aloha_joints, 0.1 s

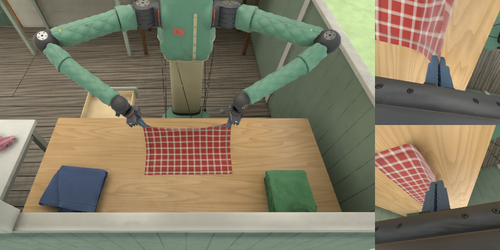R joints 92 66 -114 123 96 -47 139, 603 -244 997, 1 47 -88, -100 0 -1, 2. L joints 101 59 -123 126 84 -58 -24, 599 244 998, 2 -17 -99, -100 -1 -2, 2. Torso joints 814. Base. Camera 1388 0 2116, -57 0 -82, 0 100 1
[1.767, 1.026, -2.150, 2.197, 1.458, -1.012, -0.413, 0.02, 1.604, 1.158, -1.995, 2.151, 1.678, -0.828, 2.420, 0.02, 0.814, 0.000, 0.000, 0.000]

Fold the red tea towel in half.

[1.758, 1.025, -2.153, 2.196, 1.467, -1.014, -0.418, 0.00, 1.600, 1.160, -2.005, 2.154, 1.681, -0.822, 2.416, 0.00, 0.813, 0.000, 0.000, 0.000]
